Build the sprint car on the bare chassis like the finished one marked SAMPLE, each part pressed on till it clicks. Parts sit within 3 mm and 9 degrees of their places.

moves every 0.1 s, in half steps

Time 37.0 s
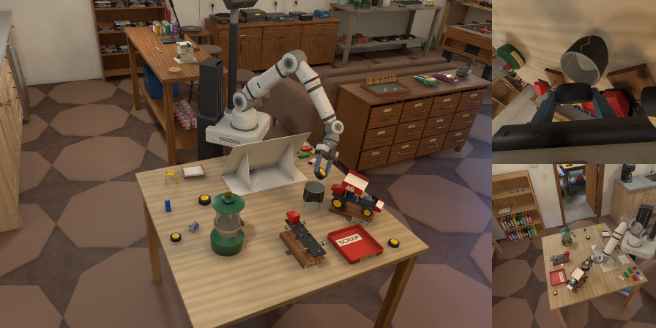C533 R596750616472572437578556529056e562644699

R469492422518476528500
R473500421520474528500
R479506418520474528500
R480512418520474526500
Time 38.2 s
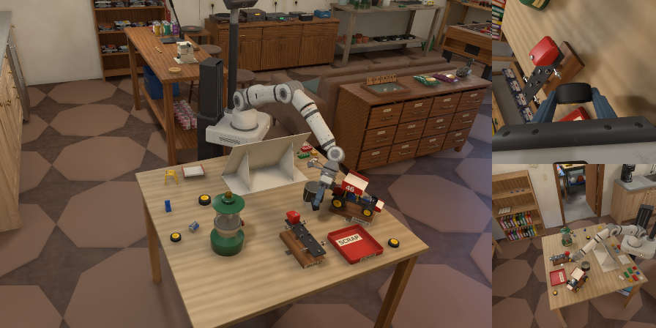C533 R585761571465579450511557582056e559671670

R500532456517468522500
R503532463517468522500
R504534469517470522500
R505530475515470522500
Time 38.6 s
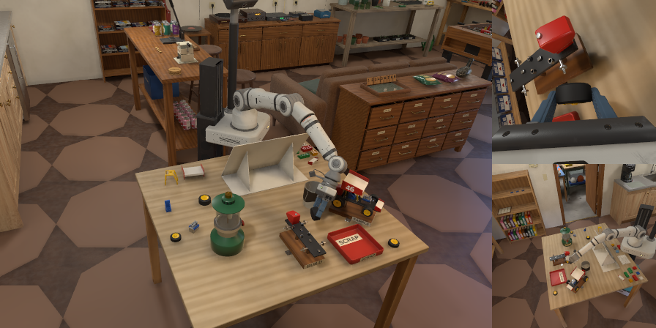C533 R585768564463580452485545588056e560684665

R501528480515470522500
R496520484515472522500
R490514487513476518500
R486504490508484513500
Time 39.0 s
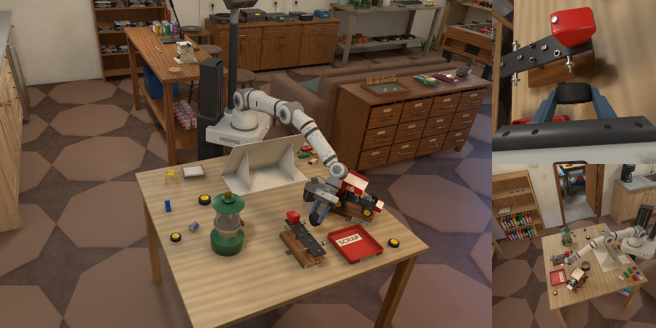C533 R584772560460579453462533587056e561694662

R484500490505492505500
R489500493502496502500
hold
hold
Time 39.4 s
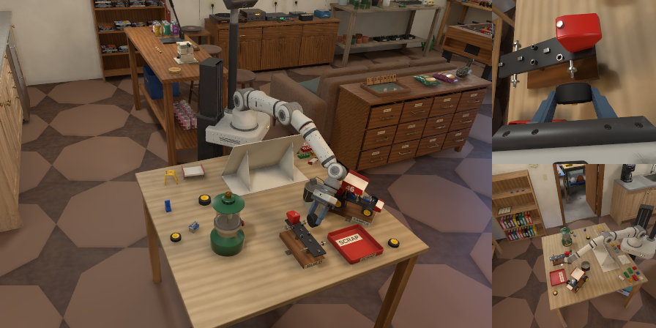C533 R583772559460579453460531586056e560694662

hold
R492498497
R483496492
R481496491
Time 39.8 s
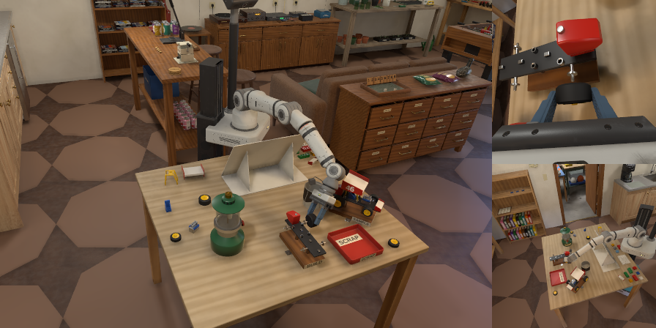C533 R580771558461579453460531586056e559693661

R483498492
R485500494
R485498492
R485500492
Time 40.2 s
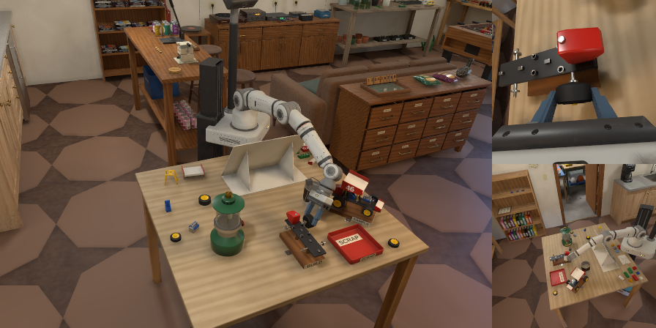C533 R577771557460579453460531586056e557693660

R487500494
hold
hold
R489502493498500502500
R482504490497502505500
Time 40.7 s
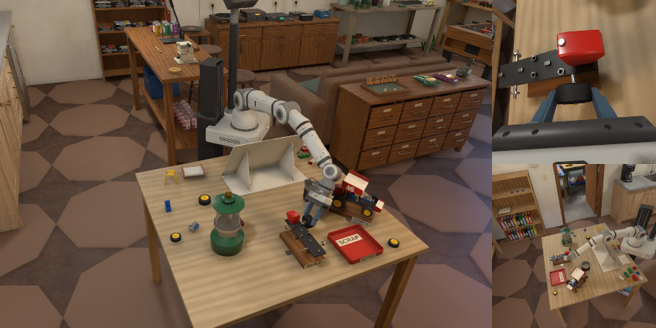C533 R577771557460579453459531586056e557693660

R476506487497502506500
R471508484497502506500
R471508482
R473508484
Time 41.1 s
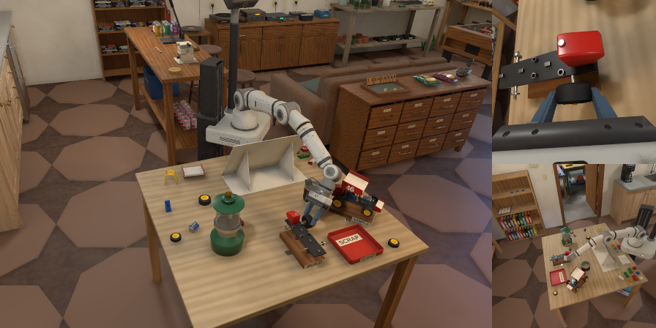C533 R577771557459578452459531586056e557694660

R482504488500500502500
R493502495502500498500
R498500498
R502500500502498498500
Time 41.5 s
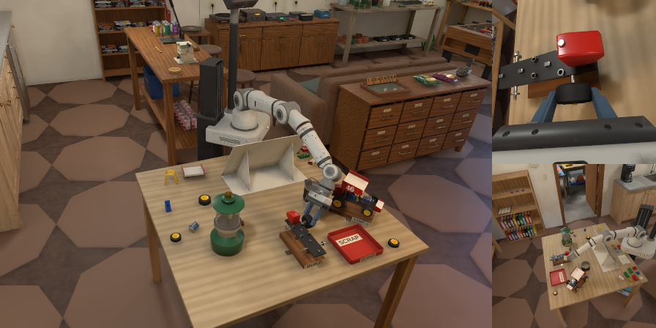C533 R577771557460578453460531586056e557693660

R502500502
hold
hold
R500500500500500500511
hold
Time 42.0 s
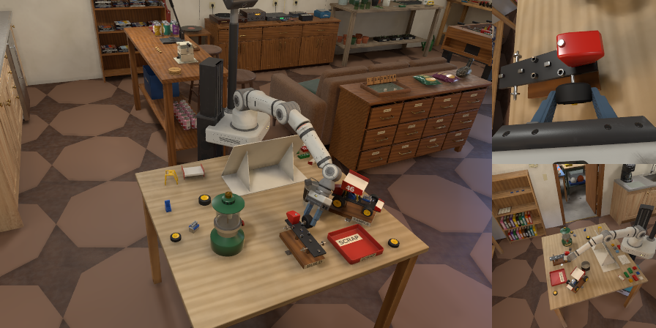C533 R577771557460578453460531586056e557693660

hold
hold
hold
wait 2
R505488505
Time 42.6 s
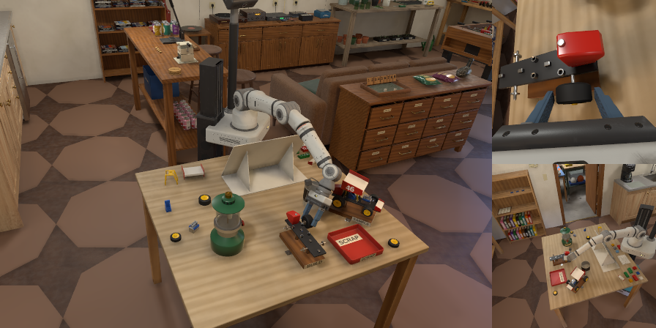C533 R577772557460579453460531586067e557693660

R510476513500500500511
R517452522502496500500
R520434528504492499500
R526414527506482503500
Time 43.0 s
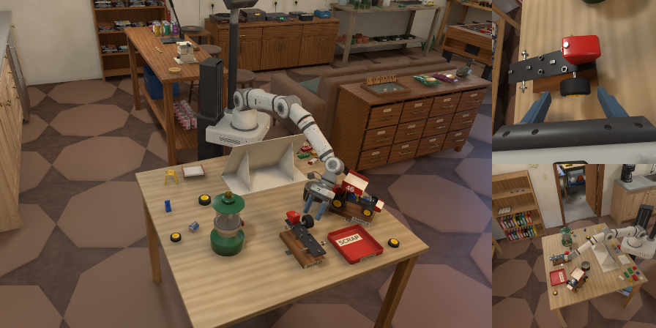C533 R580763560462579453457530585078e557684663

R529408522507470507500
R533418518504464512500
R534432513498462514500
R536448509494462517500
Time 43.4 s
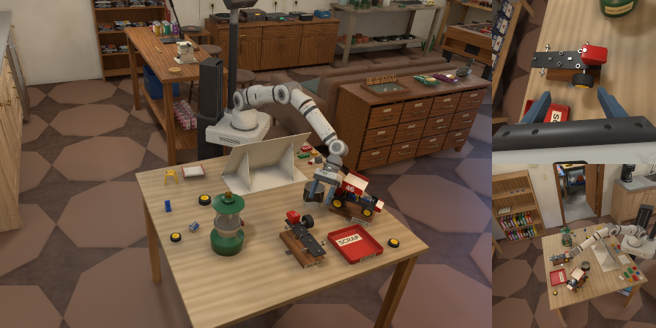C533 R586746564468578446437525573078e557670670

R540456509492464517500
R540464509493464519500
R542470508491464519500
R546474510491464519500
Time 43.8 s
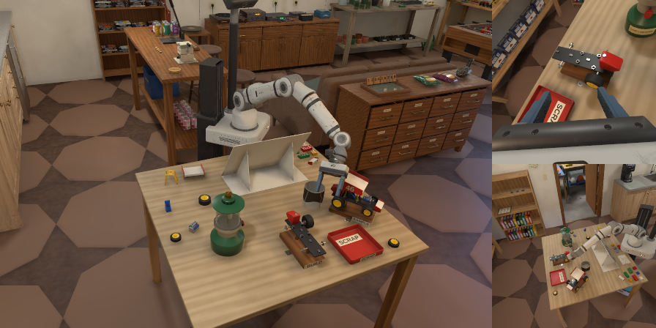C533 R595739566473570434417518553078e559664675

R546476512491466519500
R548478513489466520500
R549480515489466520500
R551484517489466522500
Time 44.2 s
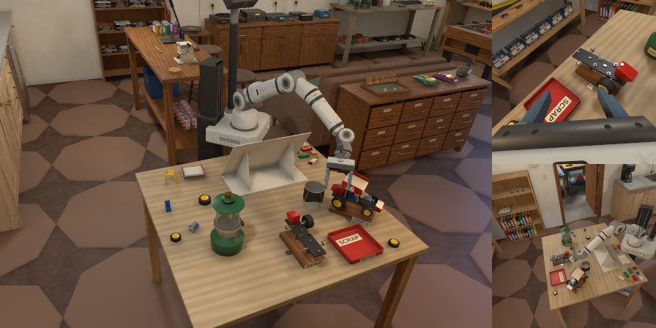C533 R604734568481562424405508530078e562661679

R553484517489466522500
R553488519489466522500
R553488521491468521500
R553490521491468521500
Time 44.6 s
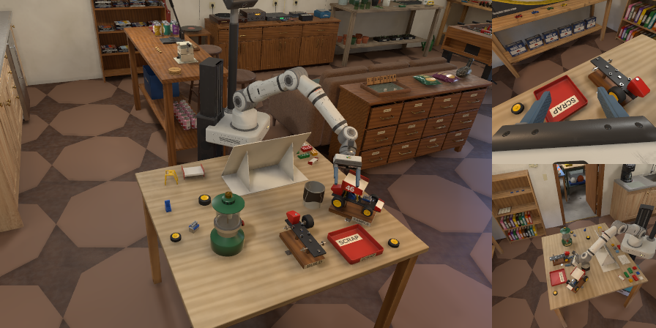C533 R616731572491554416400494506078e564659683

R556490523489466522500
R556492526489466524500
R556490528489466522500
R556492528489466522500
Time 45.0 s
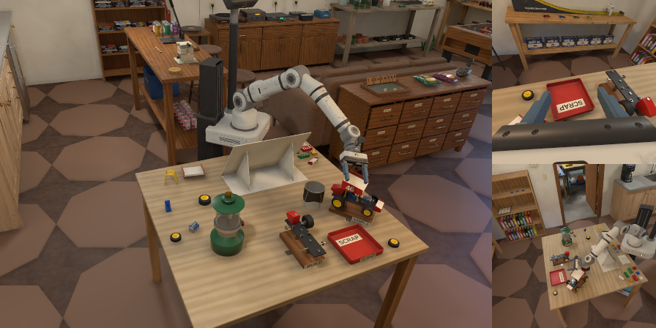C533 R627730577504547412404477483078e567658687

R553492529489468522500
R553494533491466521500
R553494535491466521500
R547496536491466521500
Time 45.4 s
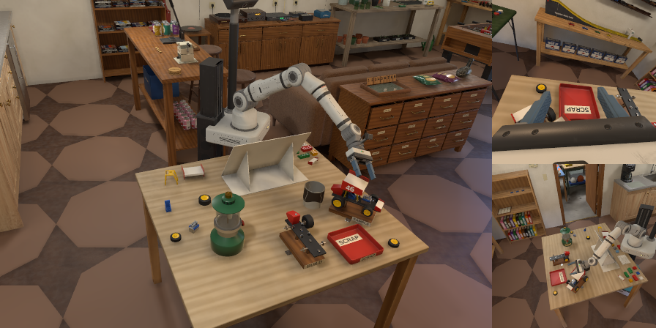C533 R638728584518543411415461464078e568656690

R546496538493466521500
R542496541495466523500
R538496541495466523500
R534498544495464521500
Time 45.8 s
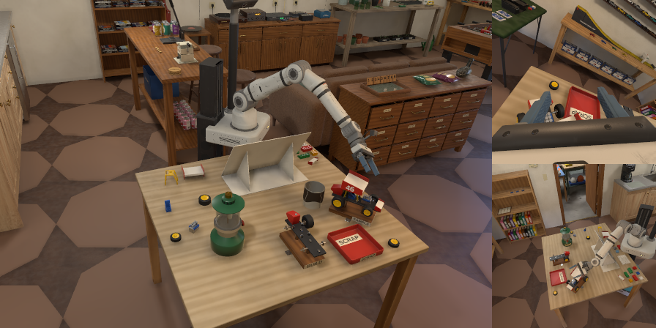C533 R647728592532543416434447447078e568653693

R530500544495464521500
R527498547497464523500
R521500548497466523500
R515504546499468520500
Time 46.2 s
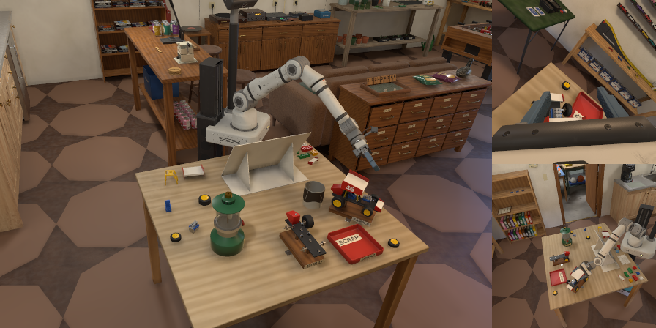C533 R653728601545547424458436435078e567649696

R510504541499472518500
R506504529500480514500
R502502518499488508500
R501502508501494504500
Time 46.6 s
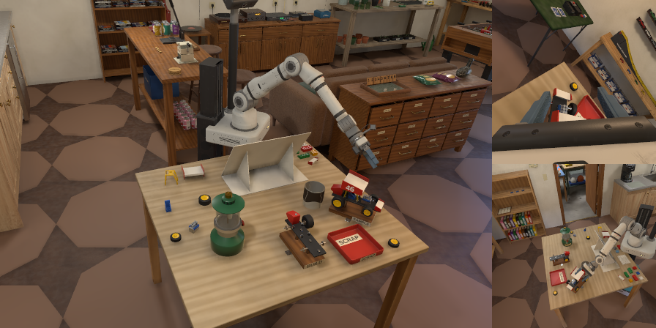C533 R655729608551552431475433431078e565647698

hold
hold
hold
R499500506500498502500
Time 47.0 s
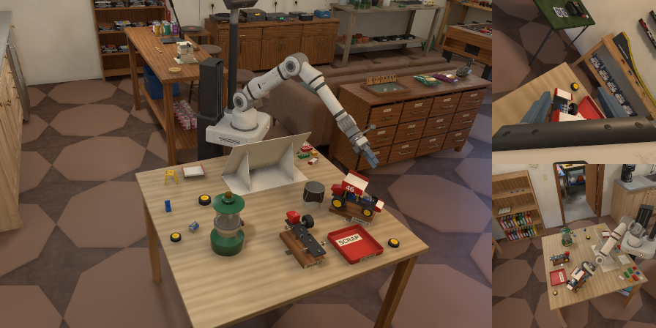C533 R655729608552552432476433430078e565647698

R500502512499492506500
R501504524499484510500
R501506534498478514500
R496510545499474518500
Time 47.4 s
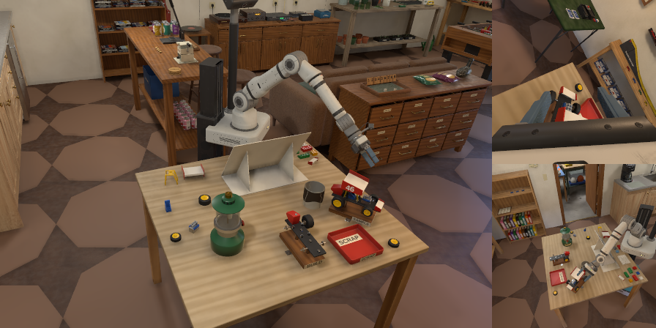C533 R655730614555556438490430429078e564645699

R493512553499470522500
R492516556499468524500
R490518556497468523500
R488522556497468523500
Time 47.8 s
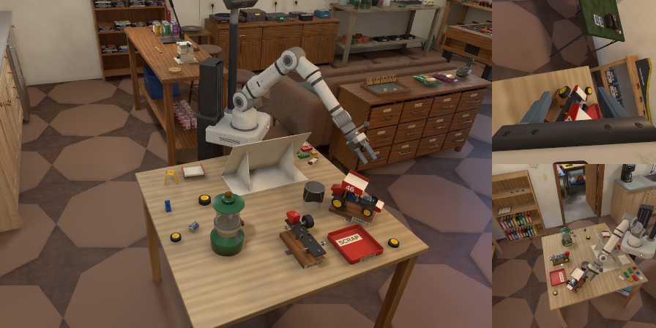C533 R653733625557565450518430431078e561641702

R486524557497466523500
R482526557497466523500
R480528557497466523500
R480528559497468523500
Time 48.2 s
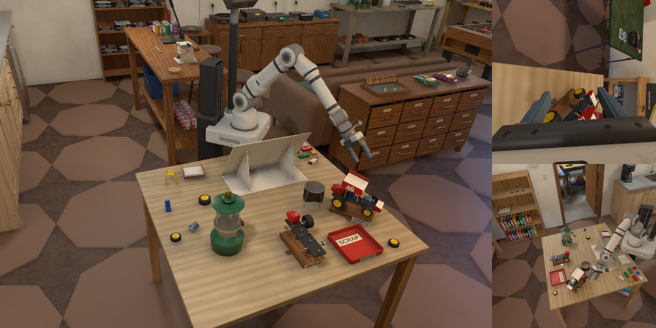C533 R650739637557573462545434440078e559638704

R478530558497468523500
R476532558497466521500
R476532558497466521500
R474534558497466521500
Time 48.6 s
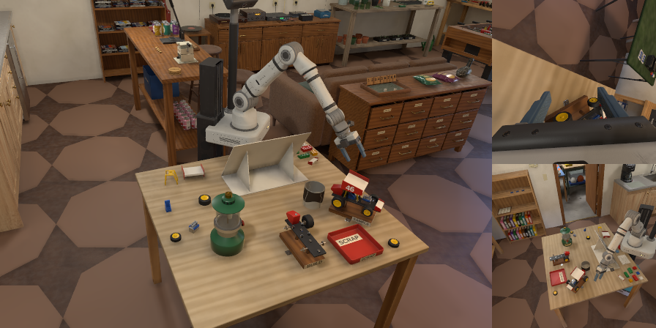C533 R646744647553580472564440453078e558636707

R474534558497466521500
R472534558497466521500
R470534559497466521500
R470532557497466519500
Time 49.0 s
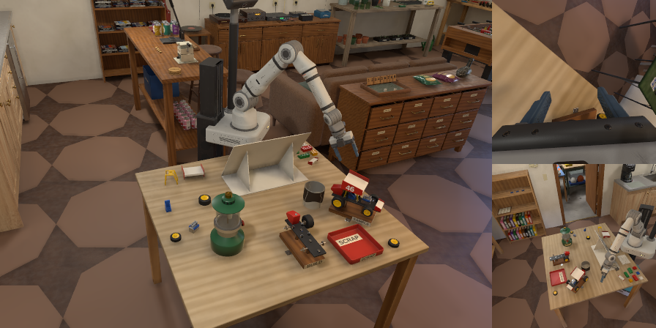C533 R639752661546587483584451475078e558635709

R470532557497464519500
R470532557497464519500
R467532555497464519500
R465532553496466517500
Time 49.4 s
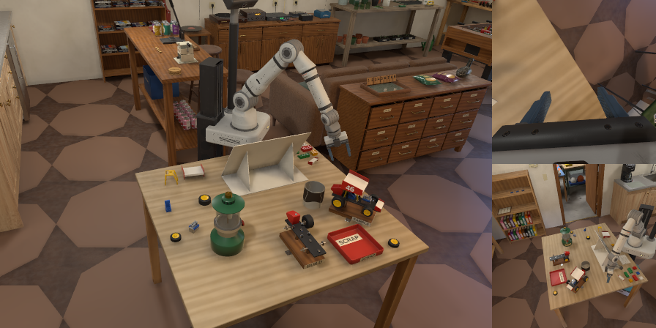C533 R633759672537592491593462499078e559635711

R465530553496464517500
R465528553496464517500
R465528551494464517500
R463528552494464517500
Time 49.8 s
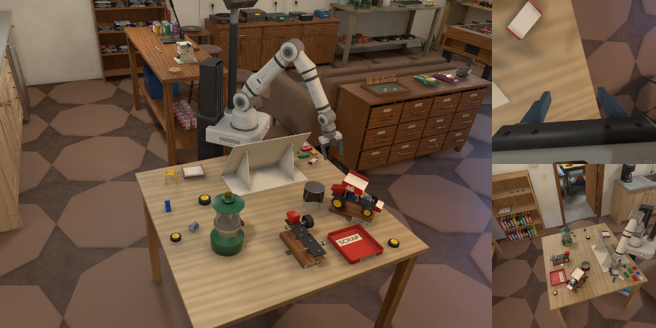C533 R626765683528596496594474524078e560635714

R463528552497464519500
R462528550496464517500
R462528548496464517500
R462528548496464517500
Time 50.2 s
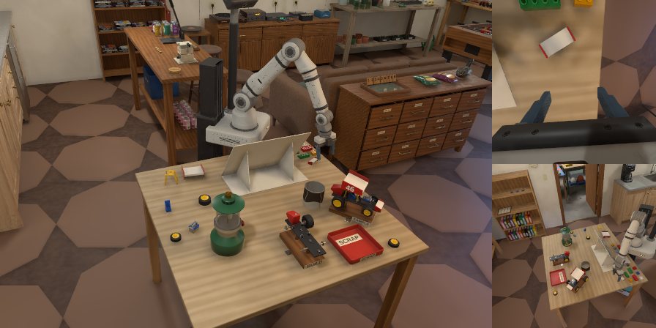C533 R618771693517599499587486548078e562635717

R462528548498464516500
R462528548498464516500
R460526548498464514500
R464524543498468512500
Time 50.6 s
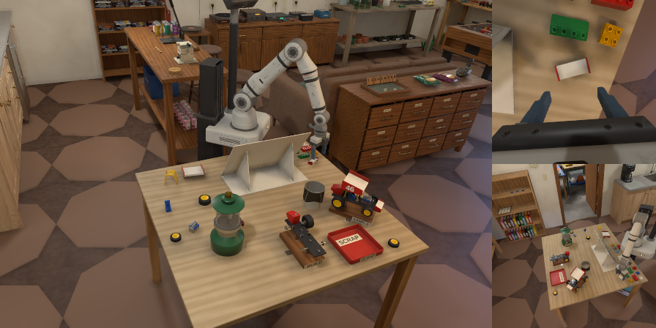C533 R610776703506600500572496569078e565636720

R469522537498472512500
R478516527499480510500
R486510518501488506500
R493504509500494502500
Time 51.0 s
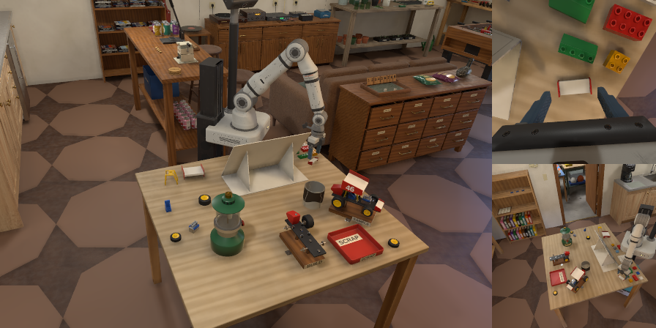C533 R606779708500600500563500577078e568637723

hold
hold
hold
R502510498
R502524498
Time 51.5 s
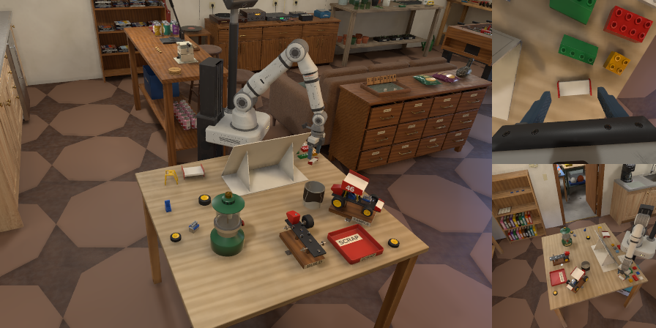C533 R606780708500600500563500578078e568637723

R502538498
R502542500
R500536500
R500524500
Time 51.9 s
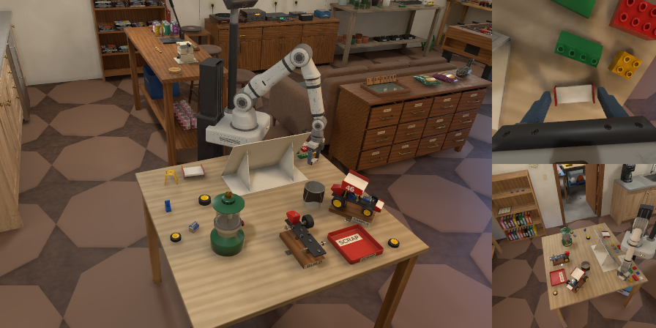C533 R607788708500600500563500578078e574643721

R500510500
R500502500
hold
hold
R500500500500500500460
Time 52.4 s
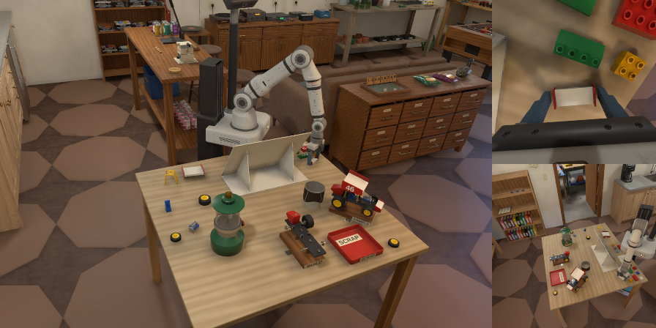C533 R607789708500600500563500578078e575644720

R500500500500500500460
R500500500500500500460
R498500500500500500460
R498500500500500500490
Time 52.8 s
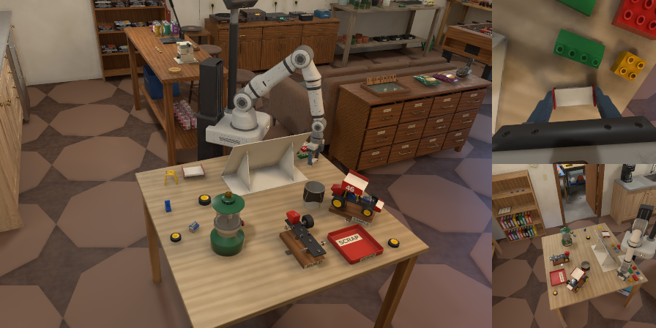C533 R606789708500600500563500578064e575644720

R500500500500500500490
R500500500500500500490
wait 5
R500488500
R500472500500502500500
R500454500500510500500
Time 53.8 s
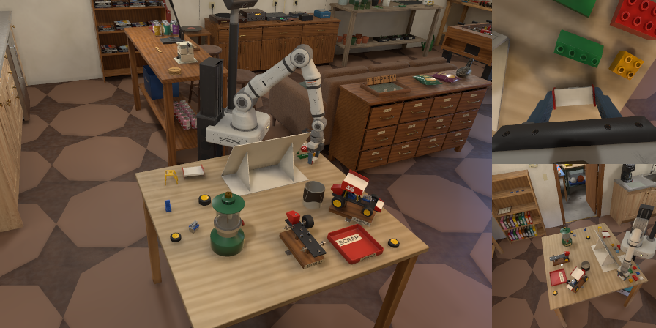C533 R607787708500600500563500578064e573642721

R498440498500520502500
R495432495500530502500
R492428489501536504500
R492428487503540504500
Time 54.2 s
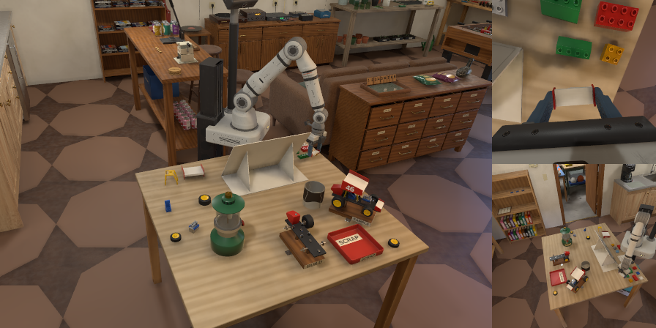C533 R606774707499600500577501564064e564634724

R492428483501542504500
R489430481501542504500
R487430480501540504500
R487430478500540502500
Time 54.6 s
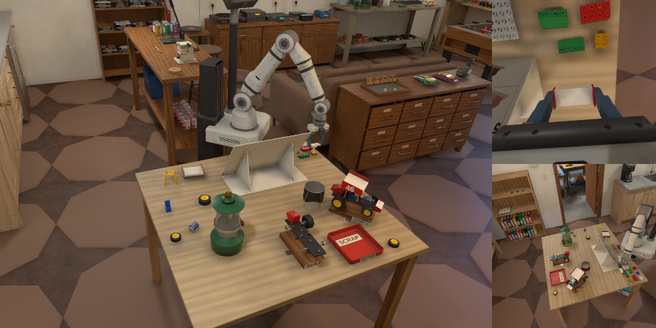C533 R604759703497600502592502539064e553627725

R487432476500540502500
R485434476500540502500
R485436476500540502500
R485436476500540502500
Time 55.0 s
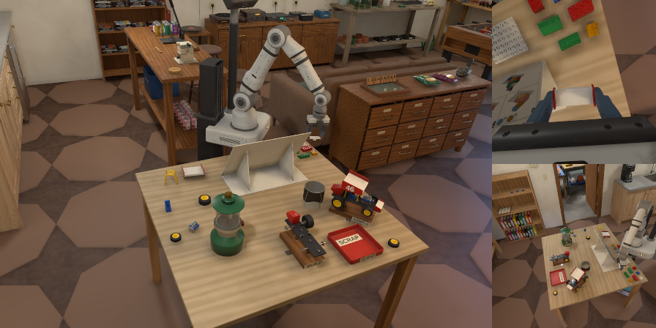C533 R600745698496600503599503511064e543622727

R483438478500540502500
R483440480500542502500
R484444484500542502500
R484446486500540502500
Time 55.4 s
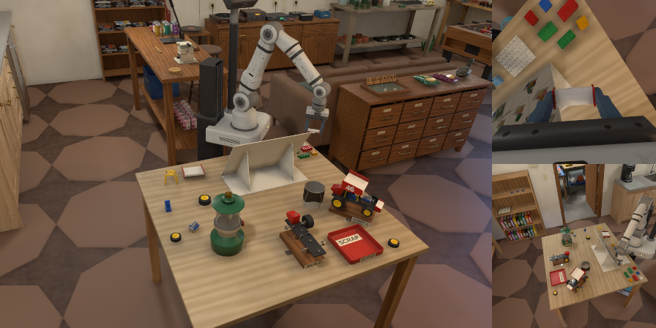C533 R597733694496600504598504481064e534619729

R482448486500540500500
R480452487498540500500
R478454487498540500500
R478458485498540500500
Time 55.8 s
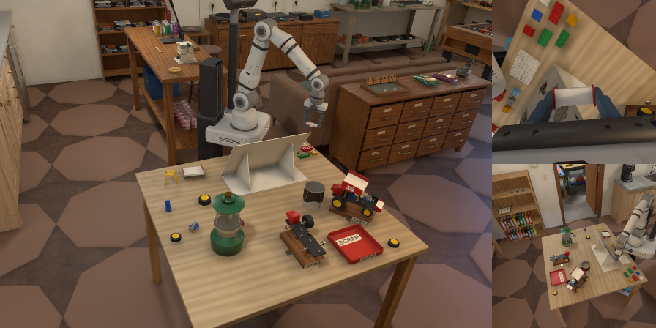C533 R593723692498600504589504454064e527616732

R475460483500542500500
R473462482498540500500
R471464480498540502500
R469466480498540500500
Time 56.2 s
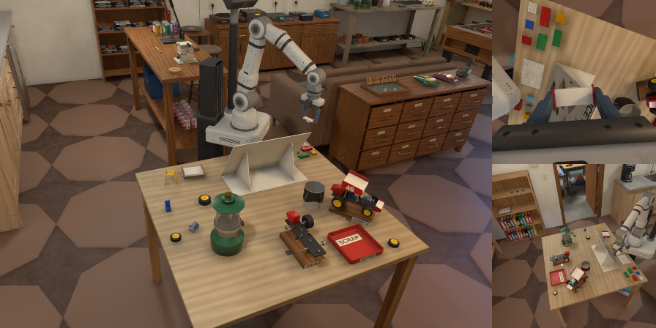C533 R588715688499600503572503430064e521615735

R467468478498540500500
R467468478498540500500
R467468478498540500500
R467470478498542500500
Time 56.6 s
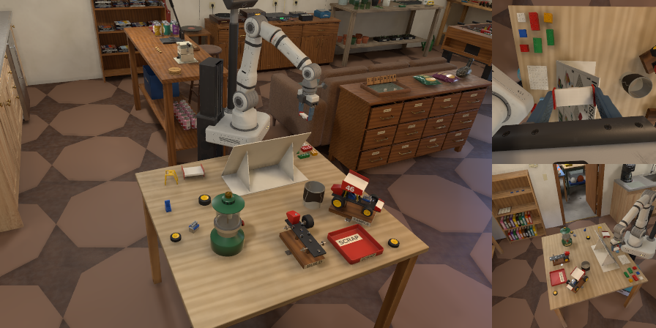C533 R581708684500600502549502413064e515614738

R465470479498542502500
R465468479498540502500
R465470481498538500500
R467472482498536500500
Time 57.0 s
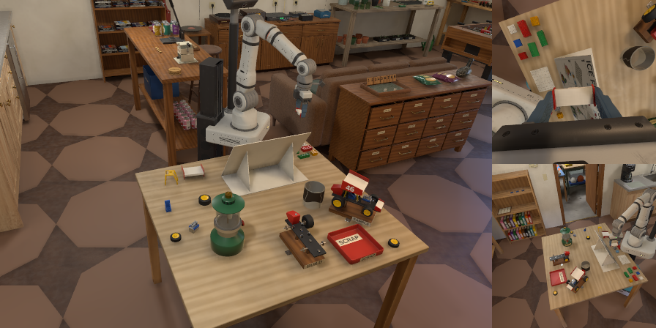C533 R574702679500600501522501402064e511614741

R470476484498534500500
R480482487498524500500
R487488492498514500500
R494494497500506500500
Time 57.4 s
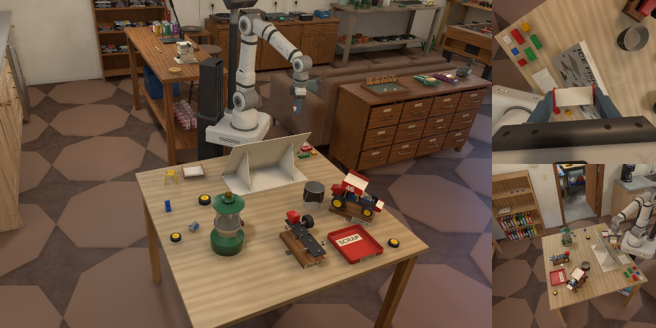C533 R569698677500600500503500400064e509614743

hold
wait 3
R500500502
hold
hold
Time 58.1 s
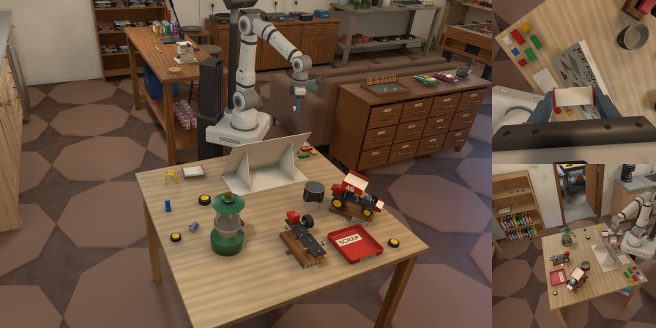C533 R569698677500600500503500400064e509614744

R500500500
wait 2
B499500501
B496500503
B491500507
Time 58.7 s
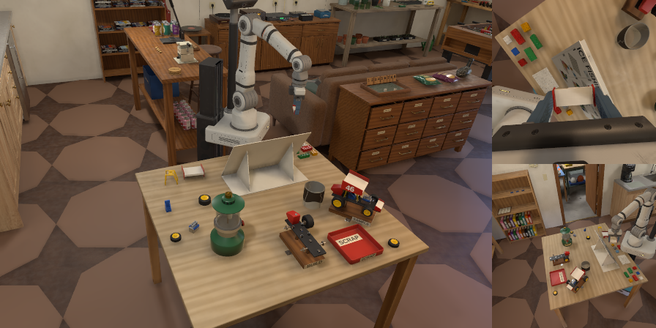C533 R568698677500600500503500400064e508614744

B485500513
B480500520
B476500526
R500500502 B471500531
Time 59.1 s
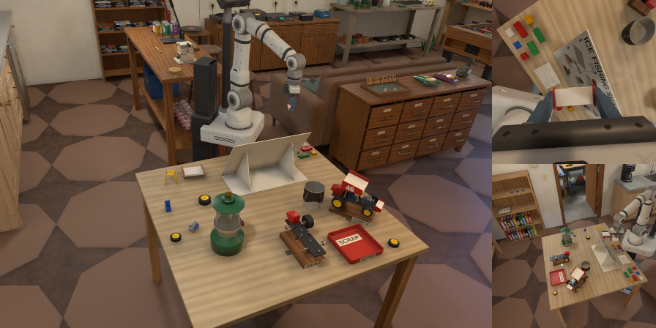C533 R562698681500600500505500400064e501614746

B466499536
B462499541
B458499546
B454498551
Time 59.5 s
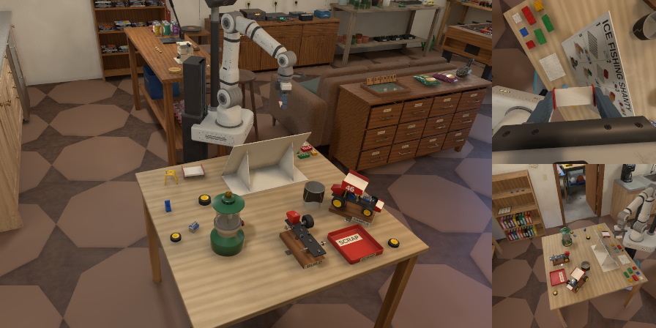C533 R551698692500600500513500401064e486614751

B450497556
B448497559
B445496561
B442495563
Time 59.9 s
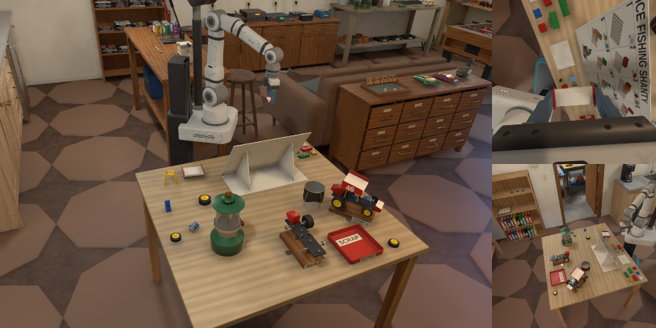C533 R536698705500600500524500403064e466614756

R500500500 B441495565
B439495565
B439494565
B438493565
